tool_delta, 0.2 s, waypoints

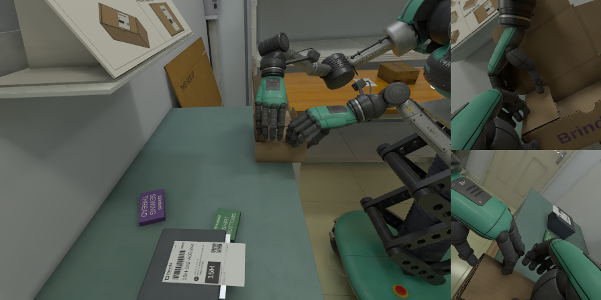R 116 309 571, 0 100 -4, -17 -4 -98, 52, tips 15 13 124, 21 80 125, 4 80 125, -13 80 121, -27 83 110. L 179 338 555, -45 89 11, 89 45 2, 42, tips 16 -23 124, 22 -82 125, 2 -79 126, -13 -72 122, -27 -74 109. Base. Camera 1201, -4 54 84, 100 7 0

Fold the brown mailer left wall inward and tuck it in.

R499500501500500500501t500500500i500500500m500500501r500500500l500500500 L500504508497499500485t500496499i499508500m502505499l500500500
